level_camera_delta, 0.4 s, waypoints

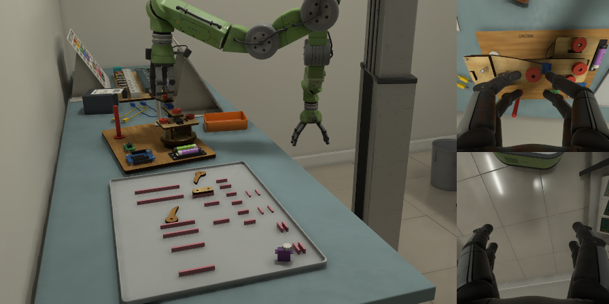R 339 716 1962, 0 100 0, -100 0 -6, 126, tips 18 -74 147, 18 74 147, -18 74 147, -18 -74 147. L -215 340 1401, -9 100 -3, 35 0 -94, 38, tips 19 27 147, 18 -27 147, -18 -27 147, -18 26 147. Base. Camera 1314, -1 36 93, 100 3 0

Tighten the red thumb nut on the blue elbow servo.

R500500500t500500500i500500500m500500500r500500500 L512501489499391500501t500501500i500499500m500500499r500500499 B500500500
